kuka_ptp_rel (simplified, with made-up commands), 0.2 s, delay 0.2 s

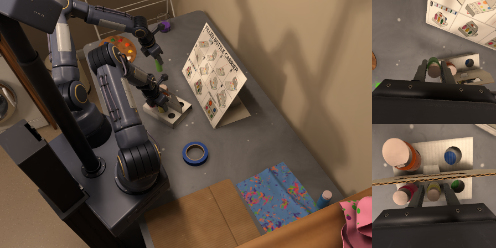R joints -68 79 -31 94 26 19 25, 406 130 67, 25 2 -97, 10 -99 0, 44. L joints 37 42 45 101 -67 49 31, 525 252 203, 25 -4 -97, -16 -99 0, 30. Torso joints 589. Base. Camera -164 -715 1250, 39 46 -80, 70 -71 -8

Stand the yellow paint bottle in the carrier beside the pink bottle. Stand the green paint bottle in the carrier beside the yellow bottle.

R: PTP_REL {A1 -0.94, A2 -2.08, A3 -0.88, A4 0.81, A5 -0.46, A6 1.57, A7 0.11}
L: GRIP(26.9)
